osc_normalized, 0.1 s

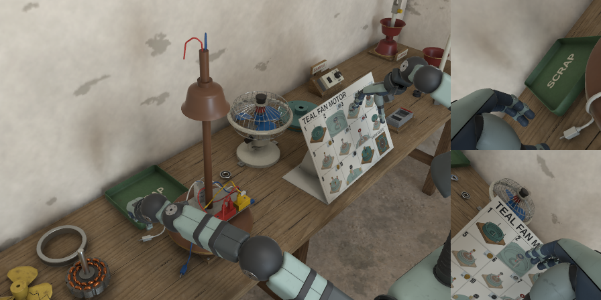R 500 -241 313, 0 0 -100, 100 0 0, 81, tips 13 -10 103, 18 89 104, 3 90 105, -11 90 102. L 692 421 112, 14 -3 -99, -99 -2 -14, 33, tips 13 -17 104, 20 -62 105, 6 -63 105, -8 -34 56. Camera -163 769 1060, 63 -47 -61, -60 -80 0

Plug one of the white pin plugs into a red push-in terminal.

[0.000, 0.000, 0.000, 0.000, 0.000, 0.000, -1.00, 0.000, 0.000, 0.000, 0.000, 0.000, 0.000, 0.000, 0.000, 0.000, 0.000, 0.000, 0.000, 0.040, -0.001, -0.103, 0.032, 0.002, -0.110, 0.18, 0.000, 0.000, 0.000, 0.000, 0.000, 0.000, 0.000, 0.000, 0.000, 0.000, 0.000, 0.000]
